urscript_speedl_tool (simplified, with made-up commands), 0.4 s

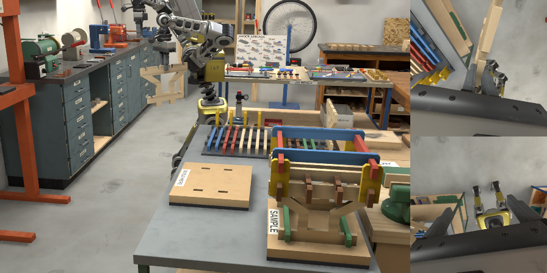R -351 256 2450, 0 100 0, -4 0 100, 110. L -180 354 2003, 0 100 0, -68 0 74, 12. Base. Camera 661, 0 32 95, 100 -1 0

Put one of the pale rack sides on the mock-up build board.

right: speedl(in_tool([0.000, 0.000, 0.000, 0.00, 0.00, 0.00]), a=5)
right: rq_move(0)
left: speedl(in_tool([0.000, 0.000, 0.000, 0.00, 0.00, 0.00]), a=5)
left: rq_move(255)
set_base([0.262, 0.035, 0.639])
